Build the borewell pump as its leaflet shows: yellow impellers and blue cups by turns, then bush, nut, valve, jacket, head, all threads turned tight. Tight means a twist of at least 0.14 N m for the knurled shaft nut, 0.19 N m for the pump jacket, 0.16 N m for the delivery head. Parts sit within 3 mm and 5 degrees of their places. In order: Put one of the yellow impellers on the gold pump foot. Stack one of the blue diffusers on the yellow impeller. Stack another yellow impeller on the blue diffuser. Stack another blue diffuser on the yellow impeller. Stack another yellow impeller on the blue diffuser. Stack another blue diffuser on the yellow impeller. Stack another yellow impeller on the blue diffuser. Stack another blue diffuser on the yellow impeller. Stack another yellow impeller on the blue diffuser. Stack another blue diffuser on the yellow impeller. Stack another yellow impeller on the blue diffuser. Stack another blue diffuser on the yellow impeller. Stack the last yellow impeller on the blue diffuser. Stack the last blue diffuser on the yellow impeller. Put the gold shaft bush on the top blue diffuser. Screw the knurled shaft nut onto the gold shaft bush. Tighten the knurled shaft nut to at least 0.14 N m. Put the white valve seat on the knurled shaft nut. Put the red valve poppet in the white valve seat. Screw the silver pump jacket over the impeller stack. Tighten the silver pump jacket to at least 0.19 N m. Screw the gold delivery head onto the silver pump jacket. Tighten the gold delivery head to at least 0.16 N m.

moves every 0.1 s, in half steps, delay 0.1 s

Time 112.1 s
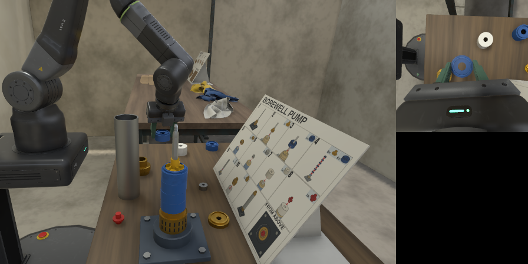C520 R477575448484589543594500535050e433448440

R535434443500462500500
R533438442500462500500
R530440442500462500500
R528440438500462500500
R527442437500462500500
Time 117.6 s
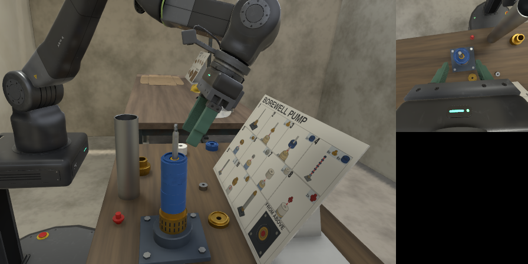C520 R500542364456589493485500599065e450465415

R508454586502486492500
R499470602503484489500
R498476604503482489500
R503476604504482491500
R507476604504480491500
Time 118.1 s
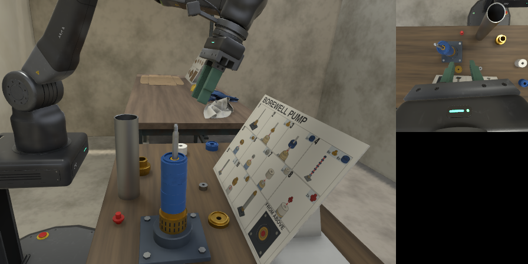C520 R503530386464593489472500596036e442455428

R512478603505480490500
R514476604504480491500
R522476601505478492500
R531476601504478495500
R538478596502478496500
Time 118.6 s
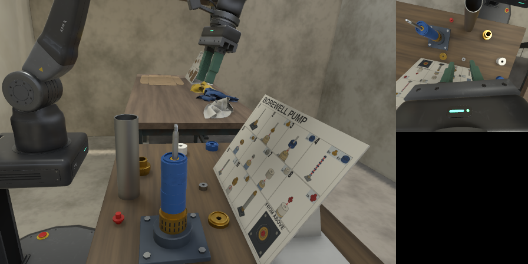C520 R507524414474596486454500589036e434449441

R543480593501478497500
R550482589502478499500
R556488588501476502500
R560498583498476504500
R563510579496476505500
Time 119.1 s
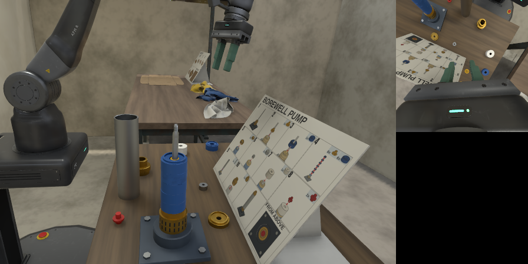C520 R520519439478596482436500577036e441454452

R560530571494478506500
R554552561493478507500
R543572547491478508500
R531588531488478507500
R518596517486478508500
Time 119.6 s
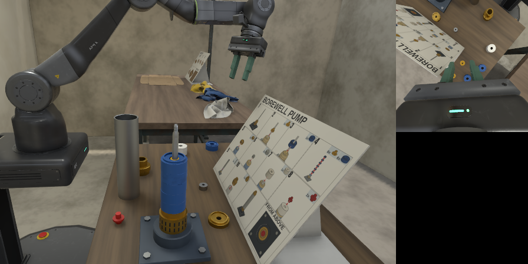C520 R536530458477593471421500561036e458471465

R510600508486478508500
R507602503485478509500
R503602501484480508500
R502602499484482508500
R500602496485482507500
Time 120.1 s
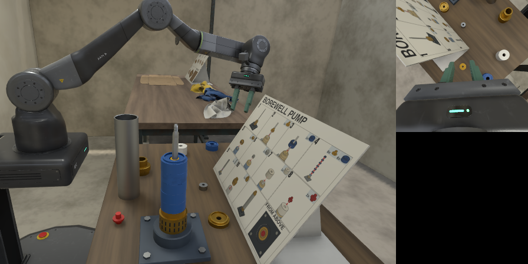C520 R540558460477585454410500544036e465483473

R500598496484482505500
R500588496486486504500
R500574496490490504500
R498560497494494501500
R497538499
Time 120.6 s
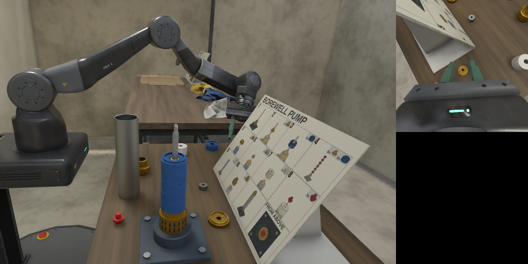C520 R540583459480577440405499531036e471497478

R499516498
hold
hold
hold
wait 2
R499496498
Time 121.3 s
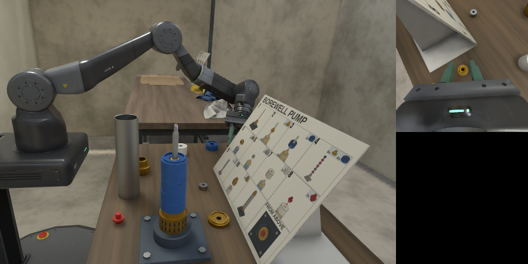C520 R540588459480577439405500530036e472500479

R498496497
hold
hold
hold
R500524500500498500500
R500546500
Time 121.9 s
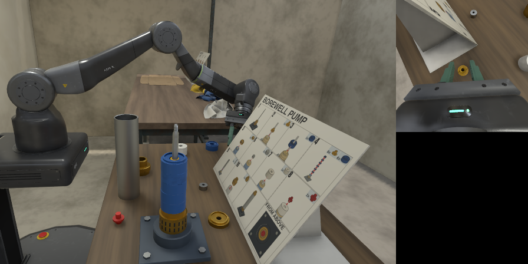C520 R540588459481577439405500530036e472499479

R500548500
R500536500
R497524499
R497514499
R497506499
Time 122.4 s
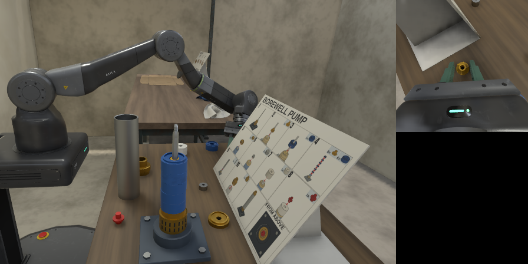C520 R540599459481576438405500530036e475506480

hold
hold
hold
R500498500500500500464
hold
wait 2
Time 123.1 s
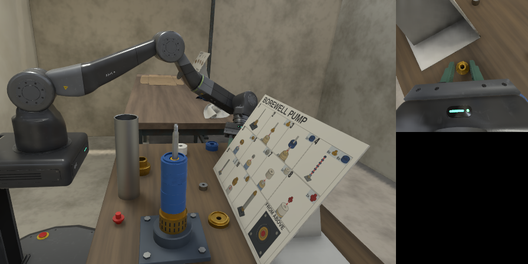C520 R540599459481576438404500530036e475507480

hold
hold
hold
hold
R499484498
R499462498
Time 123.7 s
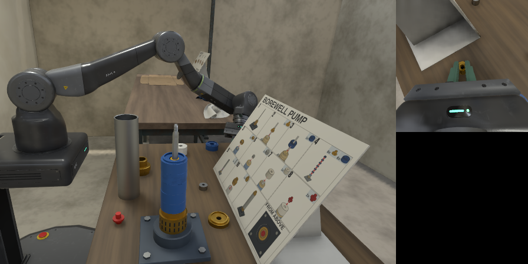C520 R540599459481576438404500530014e475507480

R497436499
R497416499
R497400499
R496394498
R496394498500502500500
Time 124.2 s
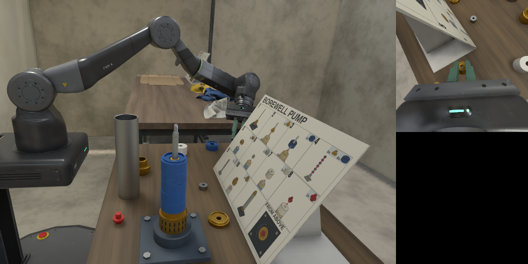C520 R540579459481577439404500529015e471496478

R495394496
R493394493
R489394490
R484396486
R477398479500502500500
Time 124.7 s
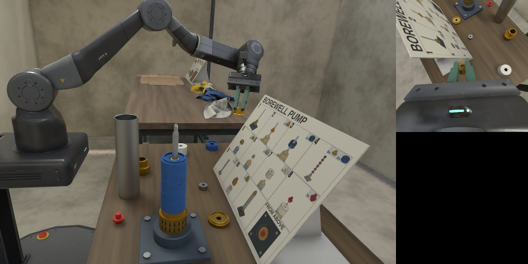C520 R538550458481577439405500530014e464483475

R467406469
R454416460
R441430450
R432448439498502501500
R429464431
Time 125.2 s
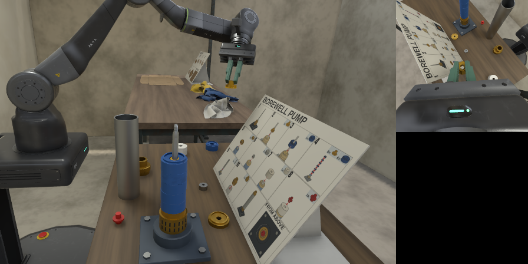C520 R527528447480577439405500531014e452466468

R431476425
R431486423
R434492419
R438496414500502500500
R443498411
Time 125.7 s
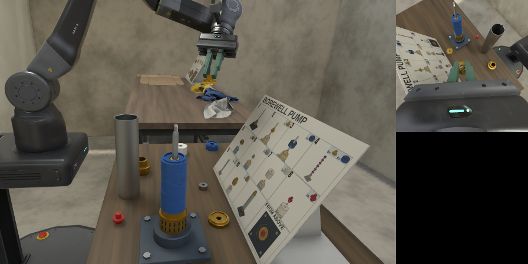C520 R509524426479576439405500532014e436451456

R451500408
R457502404
R465502402
R470502401500502500500
R473500399
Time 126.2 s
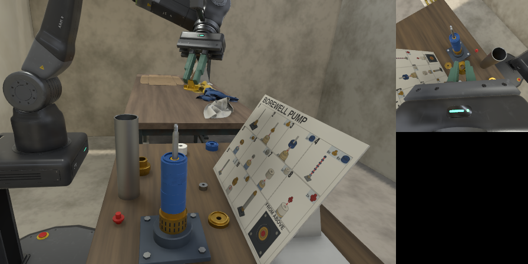C520 R497524400479577439405500533014e426445446

R479502398
R486504396
R488504397
R491506405
R492512418
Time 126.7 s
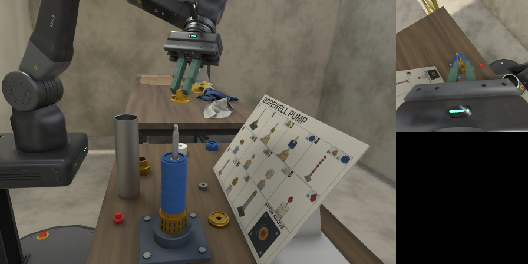C520 R493526372478577440406499534014e426445435

R494520440
R497530464
R498526485
R498512497
hold
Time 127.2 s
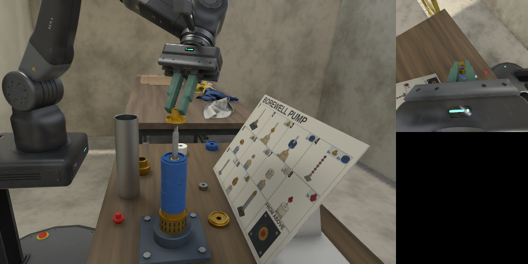C520 R492532360478577439406499533014e430447429

hold
R497498502
R497500502
R497506502
R497514502
R497518502
R498518501
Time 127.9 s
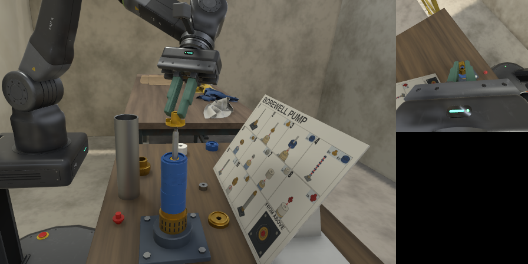C520 R492534360478577439406500533014e431448429

R498520501
R498524501
R497530502
R497538502
R496540500500502500500
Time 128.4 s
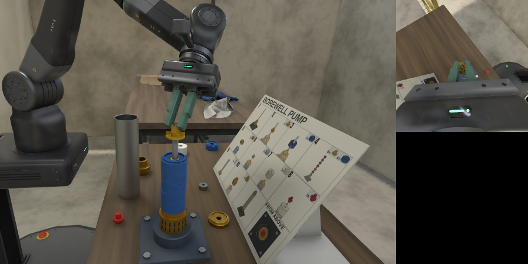C520 R492540360479577439406500533014e433449428

R496540500
R496532500
R497522499
R497512499
R496508500
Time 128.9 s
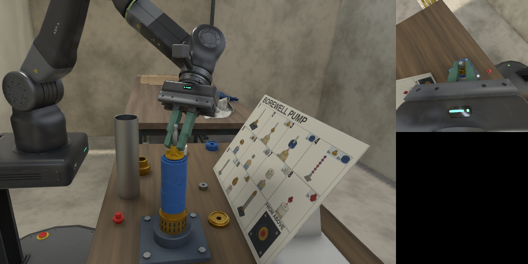C520 R492550360478577440406500534014e437452427

R497506502
hold
hold
R496502500500500500521
hold
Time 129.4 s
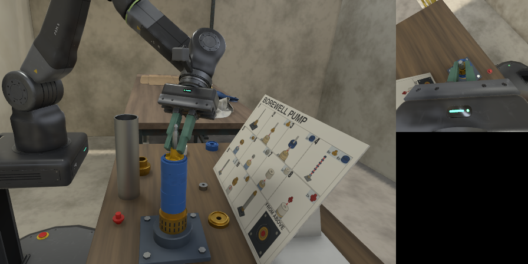C520 R492551360478576439406500534014e438452426

hold
hold
hold
hold
R502488511
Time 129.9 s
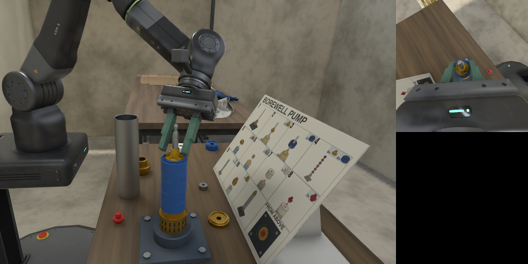C520 R492551360478576439406500534035e438452426

R507468524
R513458544500498500533
R518460567500492500500
R521478583500484500500
R522504592500478500500
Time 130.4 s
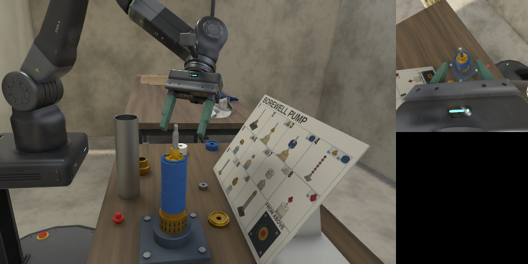C520 R496544371481576438405500530068e435450432

R522522597502474499500
R521530600502470499500
R521530600500468500500
R523532599500466500500
R523534599502466499500
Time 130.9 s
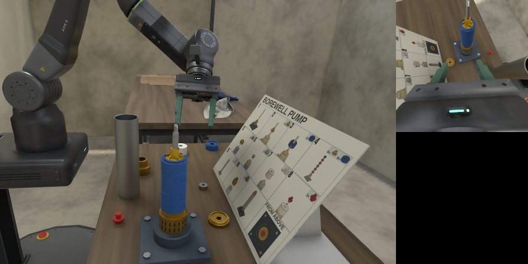C520 R502550398498576435400500503068e433448443

R522534597502466499500
R522532597500464500500
R521532595500464500500
R521532595502464499500
R521534595503464501500
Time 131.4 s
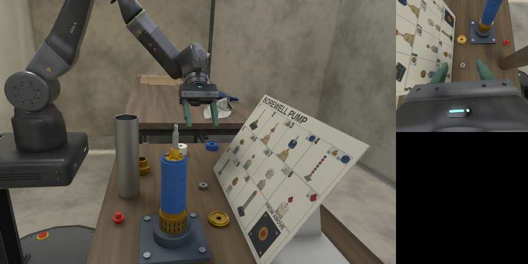C520 R509560424519576438404500470068e434450455

R521534595503464501500
R522534597502464499500
R522534597502464499500
R520534598500464500500
R521534600500464500500
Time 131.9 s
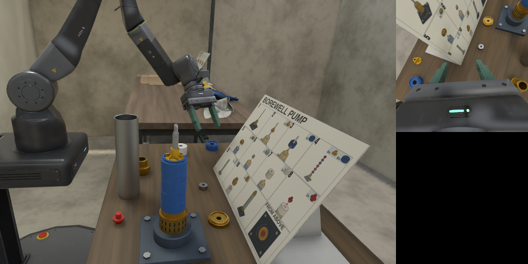C520 R515569451538576448420500440068e437453466

R521536600502466499500
R521536600502468499500
R520538598502468499500
R519538592502472499500
R517540581500476500500
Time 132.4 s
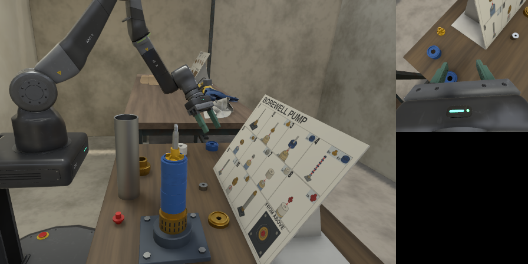C520 R521580478552576462442500419068e441460477

R512540561501482502500
R505542532503490501500
R502532511502496499500
R498516501
hold
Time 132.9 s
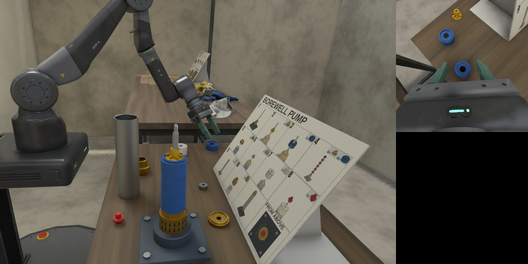C520 R523590490556576468451500413068e447469485

hold
hold
hold
R499518498
R499536498
R500546500
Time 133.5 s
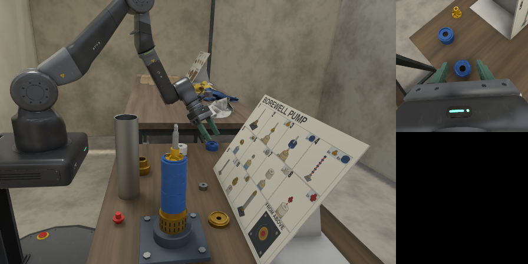C520 R523593489556577468451500413068e448470485

R498540501
R497528499
R499514498
R499506498
hold
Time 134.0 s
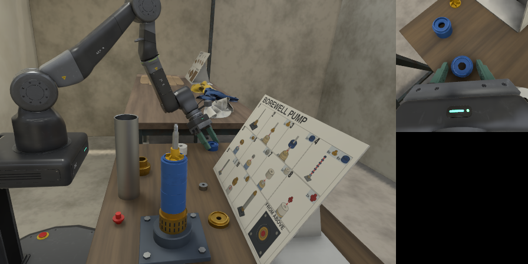C520 R523601490556577468451500413068e453476487

hold
R499498498500498500460
R499498498500498500460
R499498498500500500460
hold
R497498499500500500460
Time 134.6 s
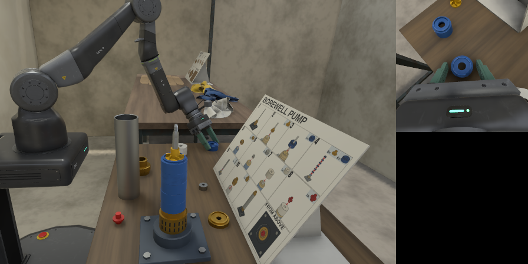C520 R523601490556577469452500413065e453476487

R497498499500500500490
R499496498500500500490
R496476490500502500490
R494456478
R488444453502506499500
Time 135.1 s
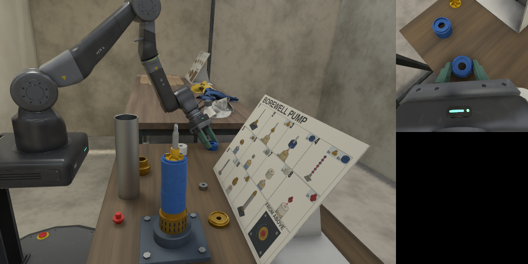C520 R523599489556577468451500413051e452475486

R485440429500510500500
R480440414500510500500
R478442410500512500500
R478444408500514500500
R478444408498514501500
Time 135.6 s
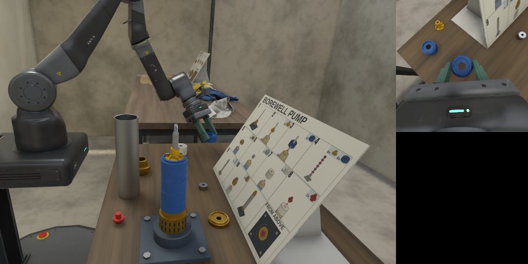C520 R519584471553577465444500417051e444461473

R478444408497514499500
R479444409499514498500
R478446408500514500500
R477446409500514500500
R477446409500516500500
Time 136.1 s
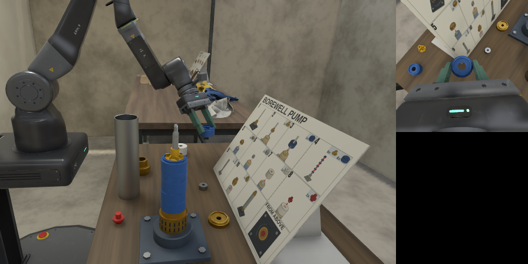C520 R513569446549577458434500425051e434450459

R477444409498516501500
R477446409498516501500
R477446409499516498500
R478446408499516498500
R476446407498516501500
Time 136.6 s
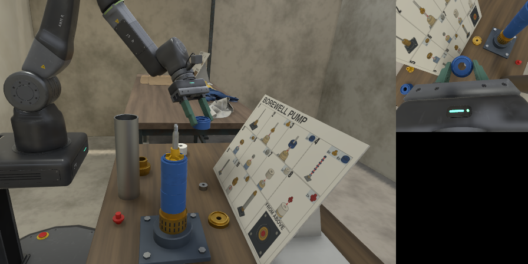C520 R507555421542577452424500435051e422443448

R477446409498516501500
R477448409499514498500
R478448408499514498500
R478448408500514500500
R477450409498514501500
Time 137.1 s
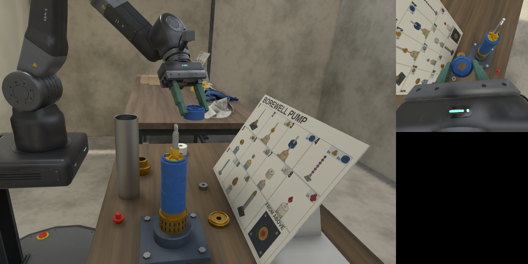C520 R502541396535577446416501446051e412439440

R476450407498514501500
R477454406500512500500
R478460408499512498500
R479478417497510499500
R482502433498508501500
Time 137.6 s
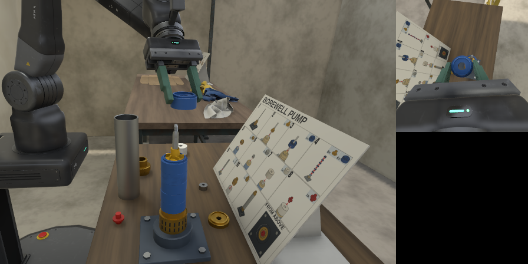C520 R496528370529577443410501456051e407438435

R489524460498506501500
R496534486
R498522501
R498508504
hold
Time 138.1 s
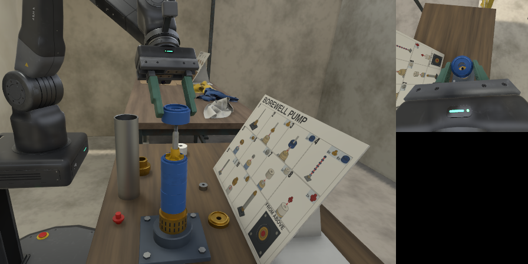C520 R493533360525576441408500460051e411439431

hold
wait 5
R499512503
R499528503
R498542501
R498552501
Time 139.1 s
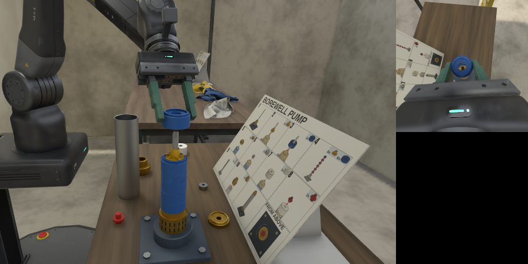C520 R494536361526576441408500460051e413440430

R498556501
R498554501
R498540501
R498524501
R498514501
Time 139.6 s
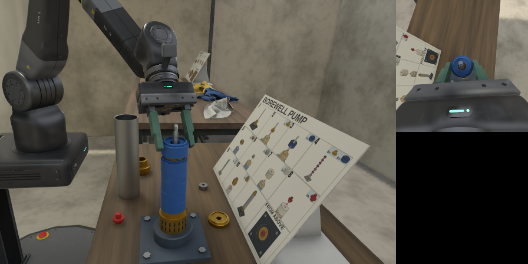C520 R494550360526576441408500460051e420443426

R498508501
R498504501
hold
hold
R498502501500502500513
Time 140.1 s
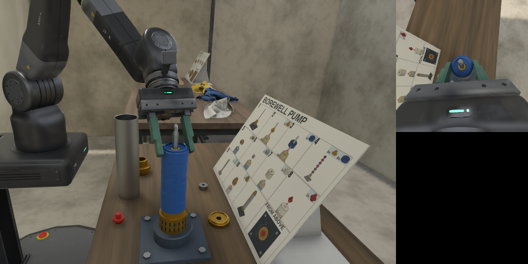C520 R494552360526576441408500460052e422444425

hold
hold
R498500501
R495486510
R488466526
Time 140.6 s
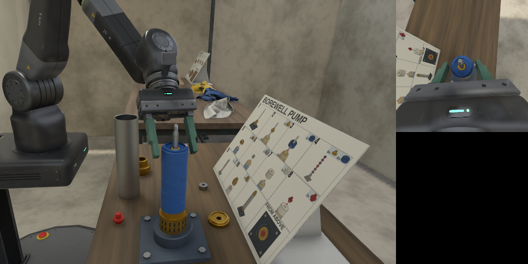C520 R494553360525576441408500461065e422444425

R480446543500500500471
R475430555
R474424565
R474424572
R478438582
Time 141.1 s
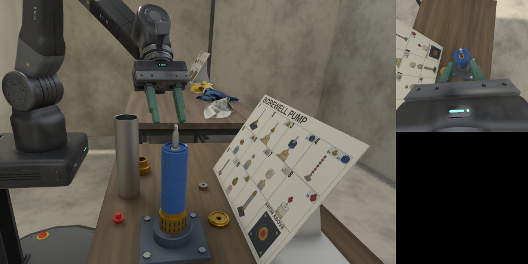C520 R489538372525576441408500460036e408438435

R483460595
R491486604500502500500
R499508606
R506522605
R510532604502502499500
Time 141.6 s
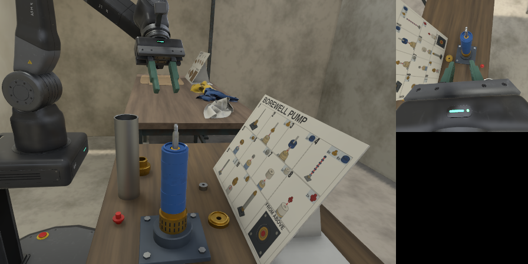C520 R485530398525576440408500461036e395435442

R516538603
R521540600501502502500
R527544598501502502500
R534546594
R543548589
